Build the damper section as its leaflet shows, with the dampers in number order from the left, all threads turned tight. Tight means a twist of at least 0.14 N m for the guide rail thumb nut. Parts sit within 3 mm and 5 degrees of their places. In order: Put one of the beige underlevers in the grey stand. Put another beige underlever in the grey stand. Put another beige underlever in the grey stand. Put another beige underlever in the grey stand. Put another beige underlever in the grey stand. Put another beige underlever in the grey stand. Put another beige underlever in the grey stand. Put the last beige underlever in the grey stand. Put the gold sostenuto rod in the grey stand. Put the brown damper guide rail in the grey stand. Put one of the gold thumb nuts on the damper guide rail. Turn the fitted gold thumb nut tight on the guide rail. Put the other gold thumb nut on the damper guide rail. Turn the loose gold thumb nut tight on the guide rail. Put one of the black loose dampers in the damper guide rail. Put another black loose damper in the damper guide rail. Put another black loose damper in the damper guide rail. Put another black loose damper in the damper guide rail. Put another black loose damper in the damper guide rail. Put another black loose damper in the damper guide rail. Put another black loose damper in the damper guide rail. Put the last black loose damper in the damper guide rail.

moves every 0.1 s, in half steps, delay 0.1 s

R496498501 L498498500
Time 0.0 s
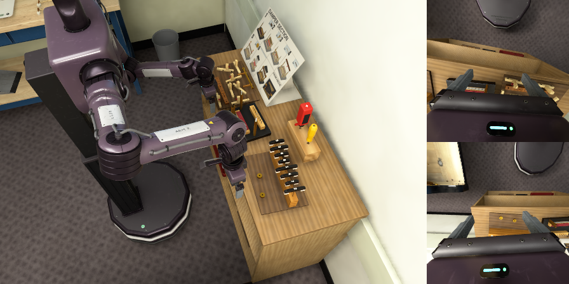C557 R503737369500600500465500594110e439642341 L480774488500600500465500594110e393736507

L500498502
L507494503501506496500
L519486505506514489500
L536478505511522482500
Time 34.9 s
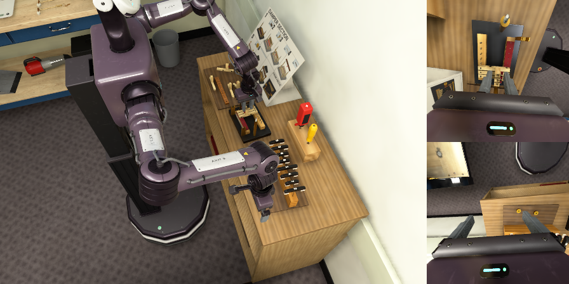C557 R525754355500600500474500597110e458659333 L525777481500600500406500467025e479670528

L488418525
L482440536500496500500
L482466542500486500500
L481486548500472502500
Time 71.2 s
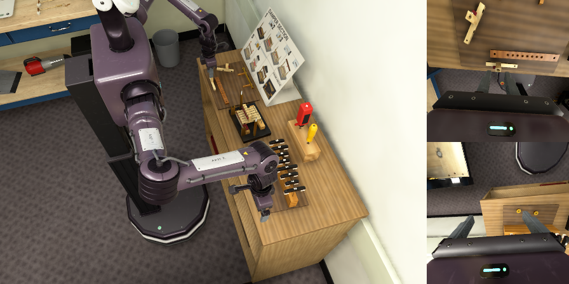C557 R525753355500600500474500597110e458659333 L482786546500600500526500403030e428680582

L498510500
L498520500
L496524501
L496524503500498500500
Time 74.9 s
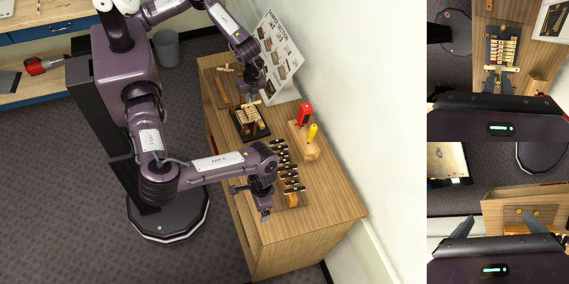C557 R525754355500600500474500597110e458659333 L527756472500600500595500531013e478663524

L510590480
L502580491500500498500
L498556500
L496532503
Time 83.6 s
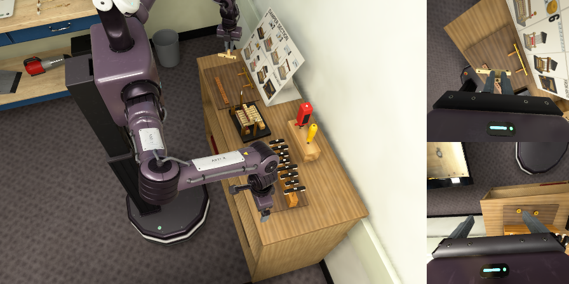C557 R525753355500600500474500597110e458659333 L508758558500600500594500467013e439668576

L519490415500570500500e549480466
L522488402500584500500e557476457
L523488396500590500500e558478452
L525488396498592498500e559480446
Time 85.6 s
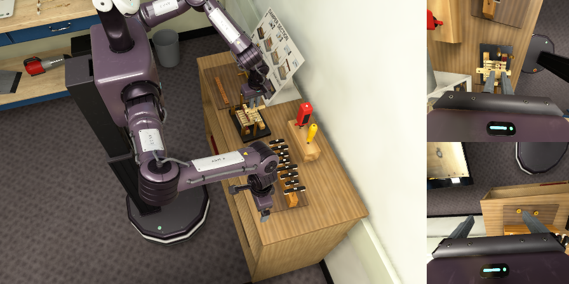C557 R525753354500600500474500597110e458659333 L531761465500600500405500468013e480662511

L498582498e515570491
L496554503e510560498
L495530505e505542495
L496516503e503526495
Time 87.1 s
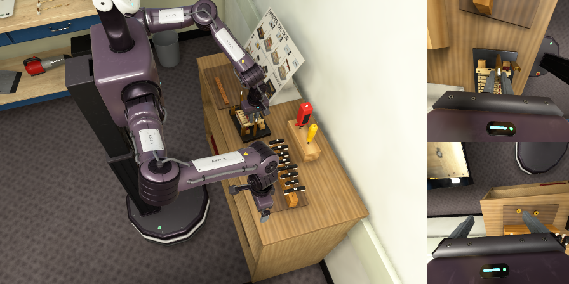C557 R525753355500600500474500597110e458659333 L531778464500600500405500468013e482675511

L496498503
L497500505
L495504507
L495506505
L496508503
L496508503
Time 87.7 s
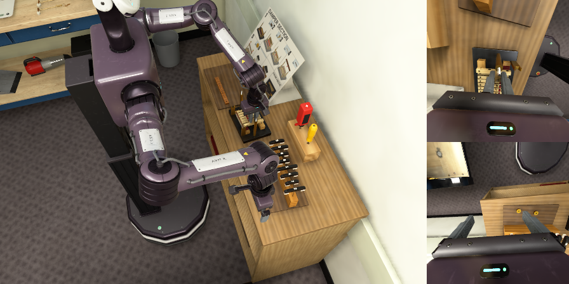C557 R525753355500600500474500597110e458659333 L530780465500600500405500468013e482675512

L496508501
L496508501
L496508503
L496508503
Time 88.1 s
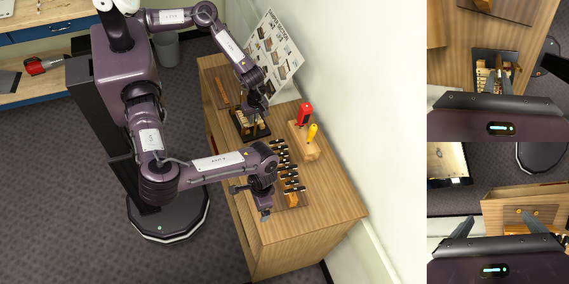C557 R525754355500600500474500597110e458659333 L530782465500600500405500468013e482677511

L496506501
L496506501
hold
hold
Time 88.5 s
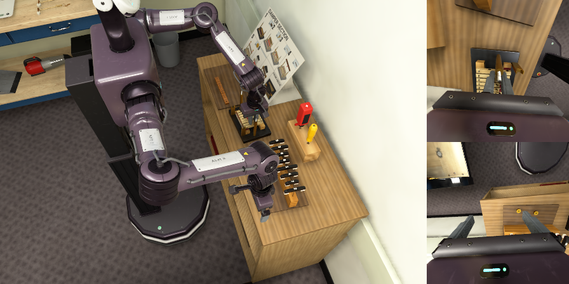C557 R525753355500600500474500597110e458659333 L530783465500600500405500468013e482678511

L496498501
hold
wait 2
L496498501500500500512
hold
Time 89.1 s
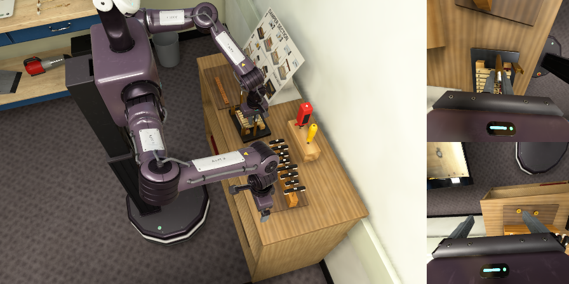C557 R525754355500600500474500597110e458659333 L530783465500600500405500468013e482678511

hold
hold
L499494504
L499482504
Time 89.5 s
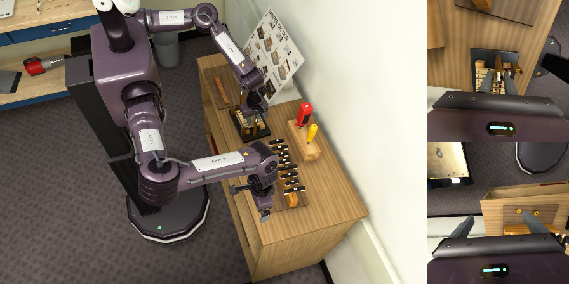C557 R525753354500600500474500597110e458659333 L530783465500600500405500468025e482678511

L497462507
L495434517
L495422540500502500493
L496438574500502498500
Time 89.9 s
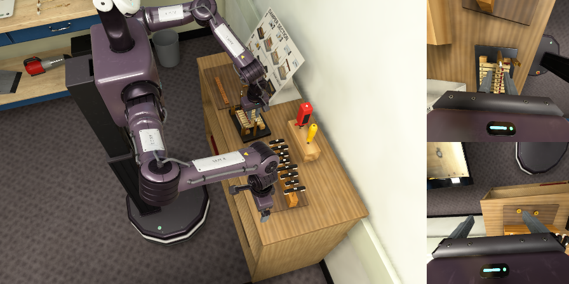C557 R525754354500600500474500597110e458659333 L531773467500600500405500468025e482672514

L495466603501502496500
L496490621503502493500
L498506627502502491500
L498512627502504491500
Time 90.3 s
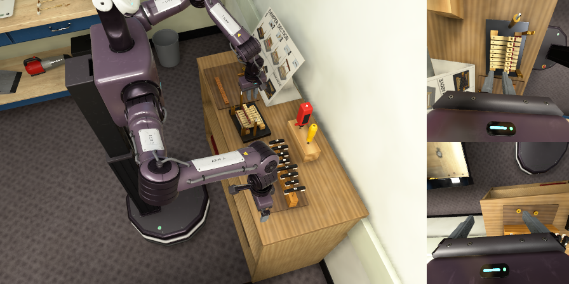C557 R525753355500600500474500597110e458659333 L530767491504600501405504470018e477664531

L498512627502504491500
L496510627502504491500e460512577
L496510627504504489500e457518573
L496514627504504489500e452522570
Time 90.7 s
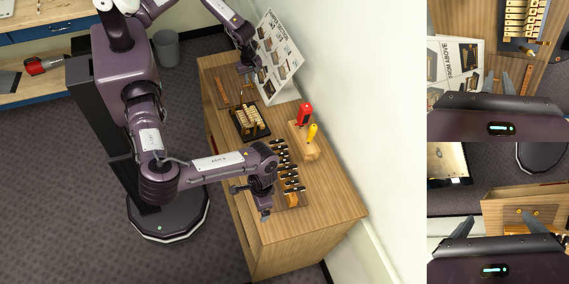C557 R525754354500600500474500597110e458659333 L530770519511599503404512473018e468664550

L497520623502502491500e456528559
L496534611e467536543
L498552584e482546526
L498572545e503554506
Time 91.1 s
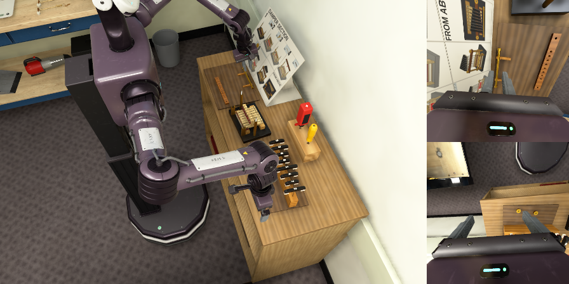C557 R524753355500600500474500597110e458659333 L530778546516599504405517474018e457672565

L499576514e513548493
L500562502e518536488
L502540500
L502522500
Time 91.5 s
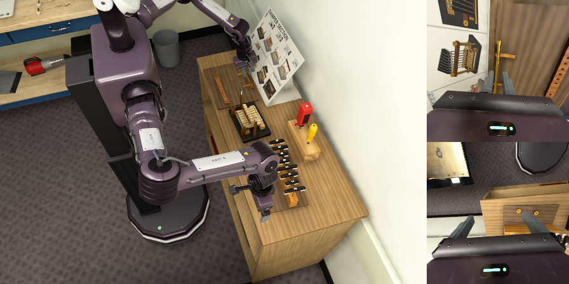C557 R525753355500600500474500597110e458659333 L530791548516599504405516474018e459680564

L496512503
L498502502
hold
hold
hold
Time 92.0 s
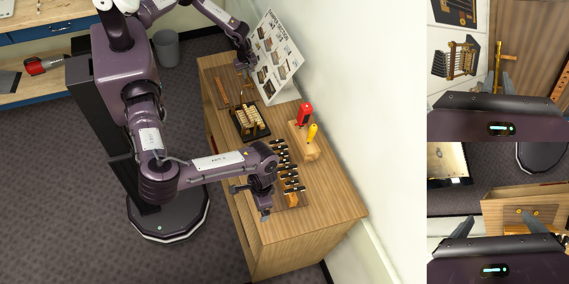C557 R525753355500600500474500597110e458659333 L531793548516599504405517474018e460682563

hold
hold
L498500500
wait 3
L500506502500504498500
L505514503
L503522506500502500500
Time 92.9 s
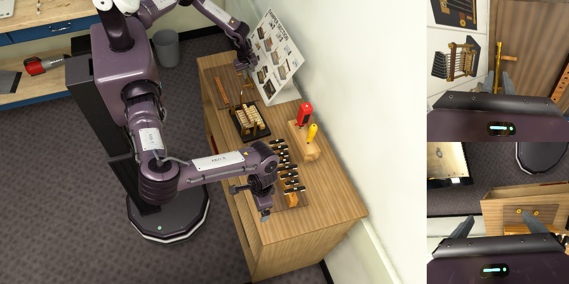C557 R525753355500600500474500597110e458659333 L531794548517599504405517475018e460682563

L503526504
L500520502
L500510502500500500482
hold
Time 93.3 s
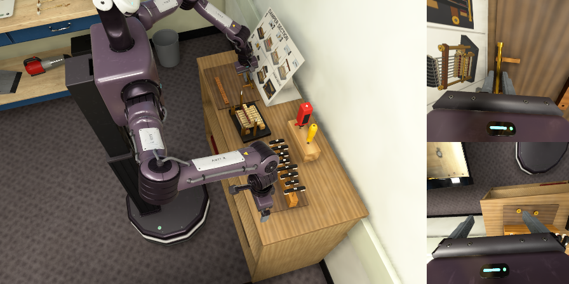C557 R525754355500600500474500597110e458659333 L532799548517599504404517476018e462685561

L496500501
hold
hold
hold
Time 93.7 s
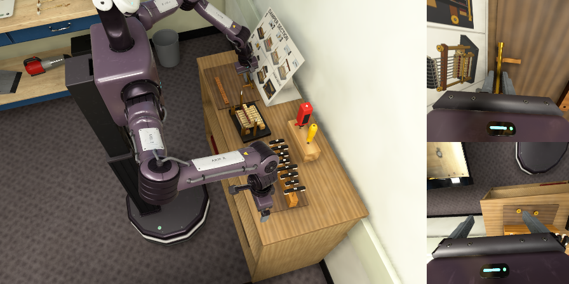C557 R525753355500600500474500597110e458659333 L532800548516599504404517476018e462686560

hold
hold
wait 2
L498496500
L498482500
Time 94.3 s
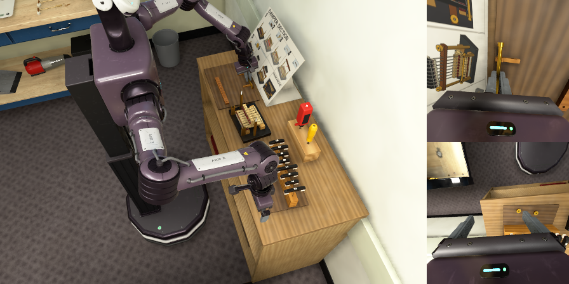C557 R525753355500600500474500597110e458659333 L532800548516599504404517476007e462686560

L498462502
L498430500
L495402495
L490390471
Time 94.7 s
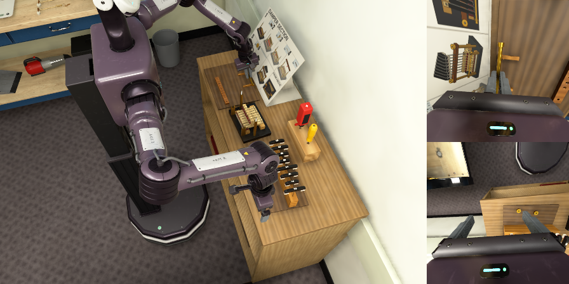C557 R525754355500600500474500597110e458659333 L532792548517599504404517476007e460681563

L484396446
L480420414499498504500
L473448389498496509500
L470466375498496511500
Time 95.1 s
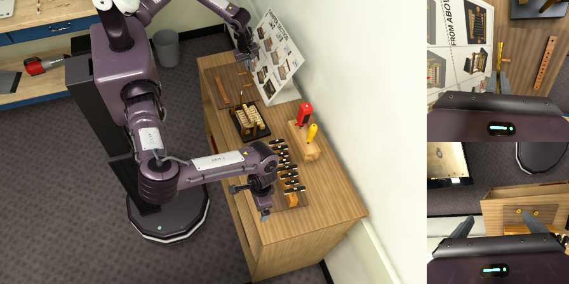C557 R524753355500600500474500597110e458659333 L530770537516599503404516476007e458669564

L470472373498496511500e545486445
L468472372496496511500e545486438
L466472374496494511500
L466474374496494511500
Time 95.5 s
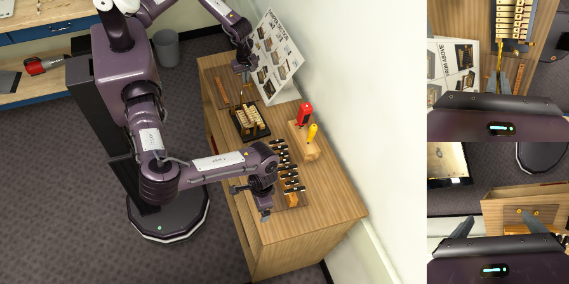C557 R525754354500600500474500597110e458659333 L524763508508600502404508472007e467666553

L468478376498496509500e541490417
L472498385497498507500e537488414
L476528405499498504500
L482564438
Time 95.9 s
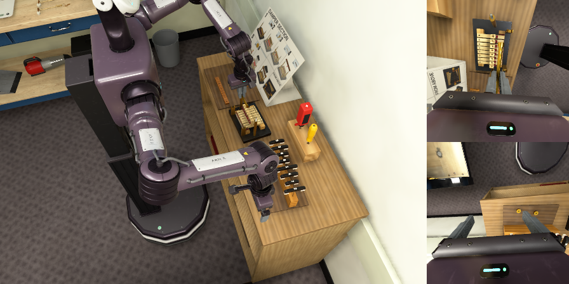C557 R525753354500600500474500597110e458659333 L518760481501600501405501469007e475664536

L490588469498500500500
L496580491
L498556500
L497532505
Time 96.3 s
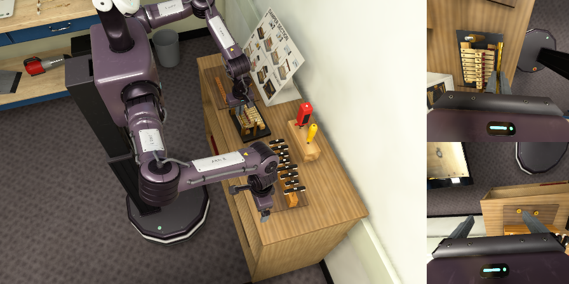C557 R525754355500600500474500597110e458659333 L515776471499600500405499468007e480674528

L496514501
L496504501
hold
hold
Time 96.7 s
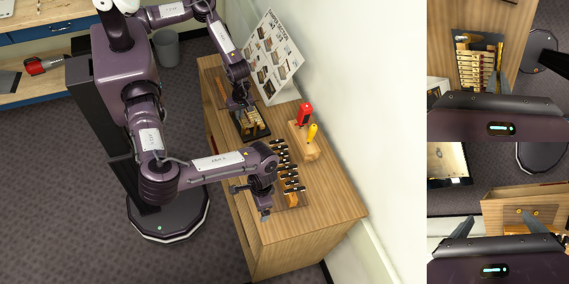C557 R525753355500600500474500597110e458659333 L515781471500600500405500468007e480677527

hold
hold
hold
L496498503
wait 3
L498500502
L496504503
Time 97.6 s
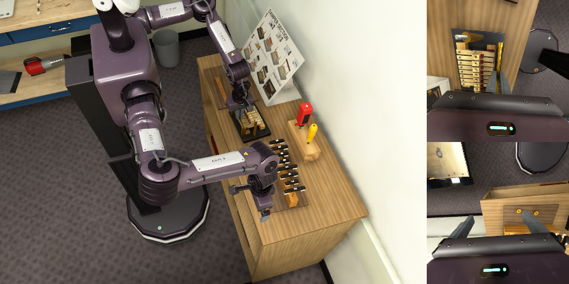C557 R525753355500600500474500597110e458659333 L515781472500600500405500468007e480677527

L496506503
L496508503
L498508502
L498510500
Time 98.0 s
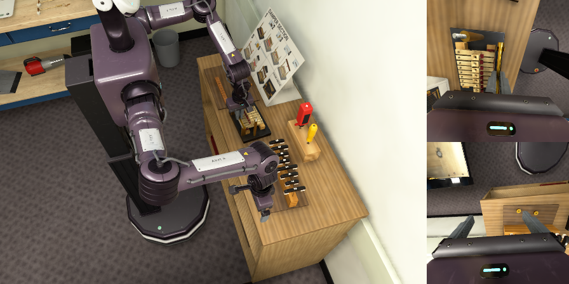C557 R525753355500600500474500597110e458659333 L515783472500600500405500468007e480678527

L496510501
L496508501
L498506500
L498506502
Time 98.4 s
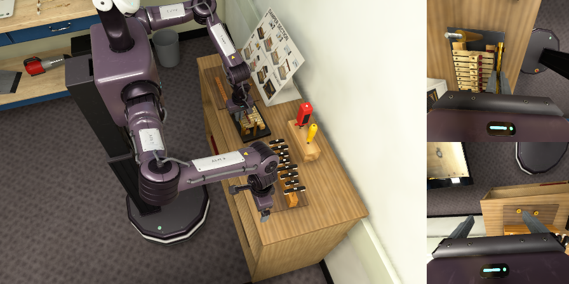C557 R525754355500600500474500597110e458659333 L515785472500600500405500468007e480679527

L498504502
hold
hold
L498498500
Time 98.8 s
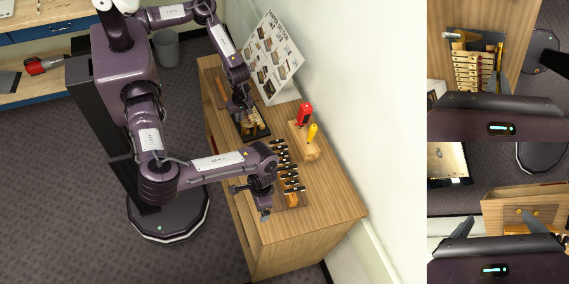C557 R524753355500600500474500597110e458659333 L515786472500600500405500468007e480680527

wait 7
L496498501500500500512
hold
hold
hold
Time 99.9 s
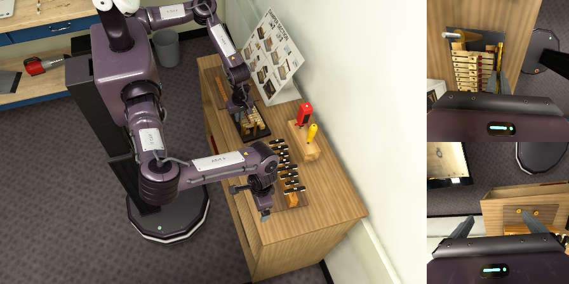C557 R525753355500600500474500597110e458659333 L515786472500600500405500468007e480680527

hold
hold
L498496502
L499484504
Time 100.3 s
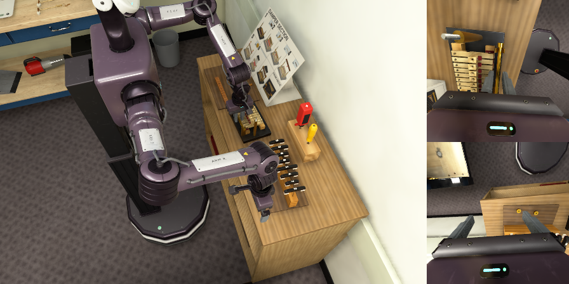C557 R525753354500600500474500597110e458659333 L515786472500600500405500468019e480679527

L496466513500500500517
L486444535
L477438561
L467462596500502500500
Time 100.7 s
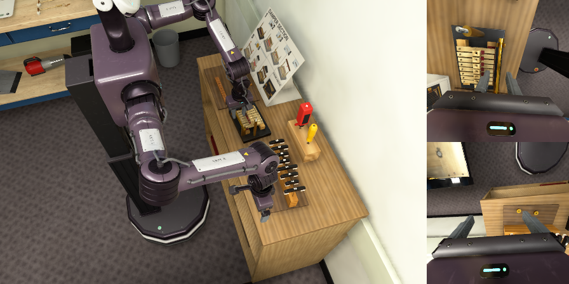C557 R525754354500600500474500597110e458659333 L514777477500600500405500468036e477672535

L458490622500504500500
L455508631500504500500
L457514630500504500500
L457518628
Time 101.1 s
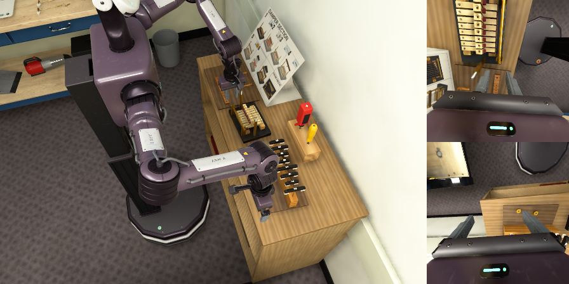C557 R525753355500600500474500597110e458659333 L505775503500600500404500471036e464670558

L458526622500502500500e435500565
L464548602e447522551
L472568577500502500500e460560538
L482568546e478564523
